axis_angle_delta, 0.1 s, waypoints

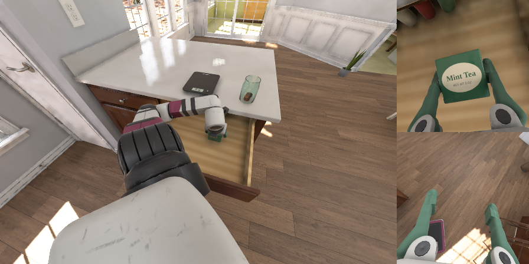R 299 -298 1187, 63 -26 -73, -34 -94 5, 100. L 357 405 821, 34 33 -88, 70 -71 0, 79. Camera 85 68 1333, 29 57 -77, 89 -46 0

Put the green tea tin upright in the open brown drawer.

right position: 0.0 0.0 0.0
left position: -0.1 0.0 -1.6; rotation: -0.45 0.25 0.86 0.7; gripper: 7.0
